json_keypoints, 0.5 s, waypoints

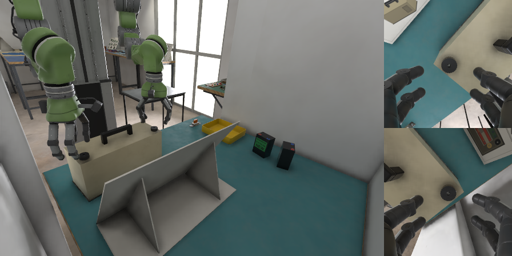R 525 -251 190, 0 0 -100, 80 -60 0, 70, tips 18 -43 147, 18 43 147, -18 43 147, -18 -43 147. L 510 41 191, 0 0 -100, -72 -70 0, 71, tips 18 44 147, 18 -43 147, -18 -43 147, -18 43 147. Base. Camera 1060 -357 494, -59 67 -45, 72 69 7
{"right": {"points": [525.7, -251.2, 310.2, 489.2, -224.0, 190.4, 561.3, -278.1, 190.1], "thumb": [18.4, -43.0, 146.9], "index": [18.4, 43.1, 146.8], "middle": [-18.4, 43.1, 146.8], "ring": [-18.4, -43.4, 146.5]}, "left": {"points": [510.0, 41.1, 311.3, 477.2, 9.6, 191.3, 542.5, 72.8, 191.2], "thumb": [18.4, 44.1, 147.1], "index": [18.4, -42.9, 146.7], "middle": [-18.4, -42.9, 146.7], "ring": [-18.4, 42.9, 146.7]}, "base": [0.0, 0.0, 0.000]}

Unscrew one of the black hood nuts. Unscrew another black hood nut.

{"right": {"points": [523.7, -249.4, 286.6, 506.0, -235.9, 166.5, 542.1, -264.1, 166.7], "thumb": [18.4, -18.4, 147.0], "index": [18.4, 20.3, 146.9], "middle": [-18.4, 20.3, 146.9], "ring": [-18.4, -20.5, 146.6]}, "left": {"points": [508.6, 42.6, 287.8, 490.9, 26.8, 167.9, 526.4, 57.3, 167.8], "thumb": [18.4, 20.0, 147.1], "index": [18.4, -20.1, 146.8], "middle": [-18.4, -20.1, 146.8], "ring": [-18.4, 20.0, 146.8]}}
